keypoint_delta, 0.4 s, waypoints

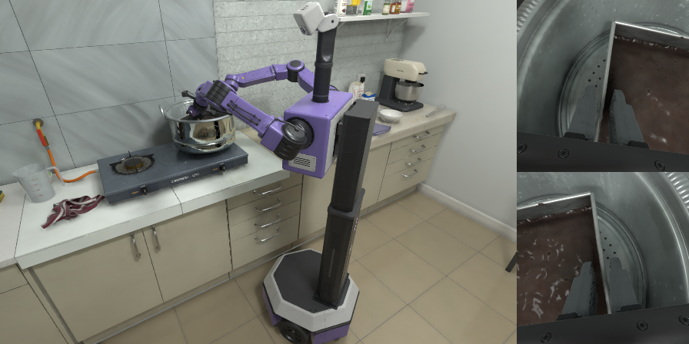R -250 535 1563, -52 81 28, 49 0 87, 20. L -353 533 1376, -52 81 29, 48 0 87, 20. Base. Camera 779, -1 52 86, 100 1 0

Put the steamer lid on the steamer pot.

R498473500502499500502499500 L500475500499500501499500501 B500500500
